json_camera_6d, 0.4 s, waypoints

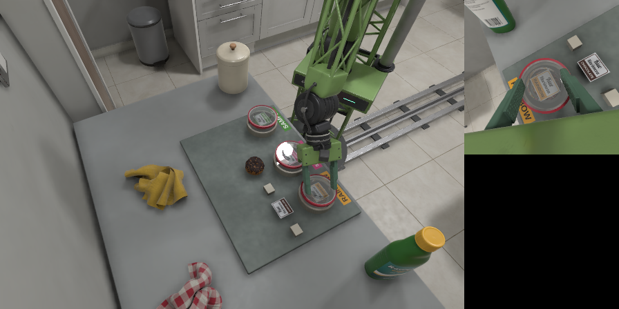R 257 100 848, 14 95 28, -98 17 -11, 68. Camera 834, 0 -57 -82
{"arm": {"position": [0.257, 0.100, 0.848], "rotation": [0.149, 0.263, -0.953, -0.979, 0.173, -0.106], "gripper": 0.068}}

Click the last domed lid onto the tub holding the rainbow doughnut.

{"arm": {"position": [0.256, 0.091, 0.837], "rotation": [0.149, 0.264, -0.953, -0.979, 0.173, -0.105], "gripper": 0.068}}
